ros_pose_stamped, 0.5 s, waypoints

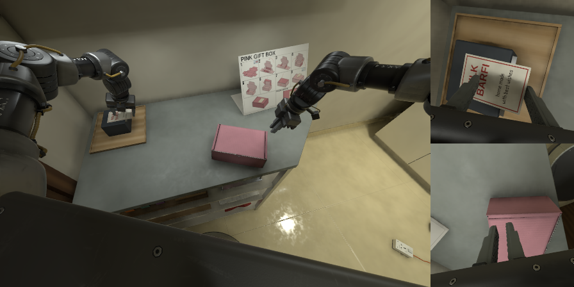R 609 -138 141, 2 28 -96, -98 -17 -7, 14. L 606 573 95, 9 38 -92, 42 -85 -31, 73. Base. Head 11 54. Camera 122 15 653, 57 12 -81, 20 -98 0
right_pose: {position: {x: 0.6089, y: -0.1378, z: 0.1409}, orientation: {x: -0.762, y: 0.632, z: 0.084, w: 0.115}}
right_gripper: {position: 0.0140}
left_pose: {position: {x: 0.6058, y: 0.5734, z: 0.0946}, orientation: {x: -0.958, y: -0.204, z: -0.088, w: 0.181}}
left_gripper: {position: 0.0729}
base: {forward: 0.0000, left: 0.0000, turn_left: 0.000}
head: {pan: 0.200, tilt: 0.948}

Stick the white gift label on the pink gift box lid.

right_pose: {position: {x: 0.6086, y: -0.1381, z: 0.1411}, orientation: {x: -0.762, y: 0.632, z: 0.084, w: 0.115}}
left_pose: {position: {x: 0.6021, y: 0.5793, z: 0.1085}, orientation: {x: -0.959, y: -0.208, z: -0.093, w: 0.168}}
left_gripper: {position: 0.0367}
head: {pan: 0.198, tilt: 0.948}
